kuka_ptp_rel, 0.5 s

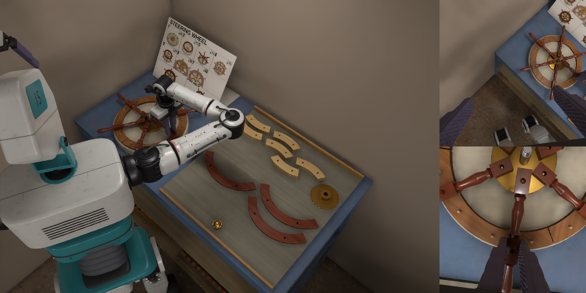R joints 80 83 -79 119 -90 92 11, 361 -388 91, 0 0 -100, 41 -91 0, 19. L joints 142 19 -85 66 -55 105 -131, 417 52 529, 27 -25 -93, -23 -95 19, 128. Torso joints 362. Base. Camera -639 -185 1311, 55 -24 -80, -39 -92 0

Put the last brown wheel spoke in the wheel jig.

R: PTP_REL {A1 -1.44, A2 0.01, A3 -0.83, A4 0.00, A5 -1.24, A6 -1.90, A7 -0.01}
R: GRIP(0.2)
